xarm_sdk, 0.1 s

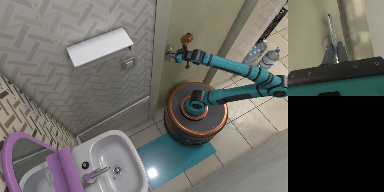R 230 -283 1036, 38 -78 -50, 90 43 0, 14. Camera 829 424 2103, -22 -41 -88, -88 47 0
arm.set_servo_cartesian([229.9, -282.7, 1036.1, 179.8, 59.7, 115.5])
arm.set_gripper_position(107)

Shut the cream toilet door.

arm.set_servo_cartesian([230.8, -281.5, 1037.0, 179.8, 60.2, 115.9])
arm.set_gripper_position(2)
